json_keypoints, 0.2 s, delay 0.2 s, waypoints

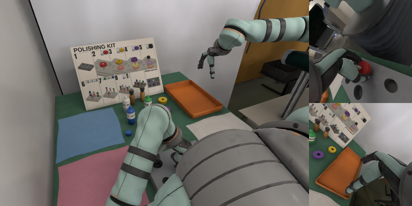R 576 -62 210, 0 0 -100, 100 0 0, 81, tips 13 -10 103, 18 89 104, 3 90 105. L 270 157 62, 0 0 -100, 34 94 0, 38, tips 12 -15 104, 18 -65 105, 4 -66 105. Base. Camera -11 349 532, 78 -25 -58, -30 -95 0
{"right": {"points": [576.7, -61.7, 330.1, 526.1, -61.8, 210.2, 626.7, -61.7, 210.0], "thumb": [12.6, -10.3, 103.3], "index": [17.8, 89.0, 104.3], "middle": [3.4, 89.6, 105.3]}, "left": {"points": [270.2, 157.9, 181.7, 279.7, 184.8, 61.6, 259.8, 130.2, 61.9], "thumb": [11.8, -14.6, 104.2], "index": [17.8, -64.8, 105.4], "middle": [3.5, -65.9, 105.4]}, "base": [0.0, 0.0, 0.000]}

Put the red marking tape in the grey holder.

{"right": {"points": [576.5, -61.6, 330.0, 526.0, -61.6, 210.0, 626.6, -61.6, 209.9]}, "left": {"points": [270.6, 158.0, 166.8, 277.8, 178.2, 46.8, 262.8, 137.1, 46.9], "thumb": [13.9, -32.7, 100.3], "index": [17.1, -51.9, 103.1], "middle": [3.4, -57.7, 103.1]}}
